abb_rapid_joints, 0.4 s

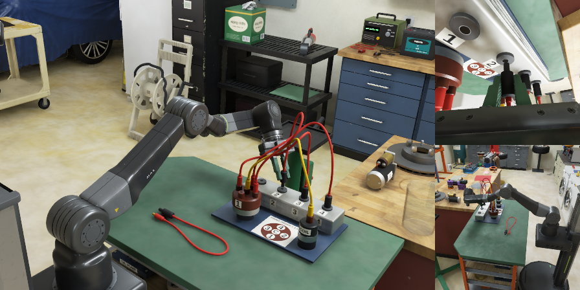R joints 1 73 28 -34 99 119, 739 -188 122, -32 -55 -77, 87 -50 0, 20. Torso joints 521. Base. Camera -503 -879 904, 71 56 -43, 63 -78 2
MoveAbsJ [0.8,72.9,27.6,-34.5,99.2,119.5], vmax, fine, tool0;
g_MoveTo 19.7;
Set_torso [520.7];
Set_base [0.0,0.0,0.0];

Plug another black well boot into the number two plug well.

MoveAbsJ [1.0,72.8,29.3,-34.1,97.9,120.1], vmax, fine, tool0;
g_MoveTo 0.0;
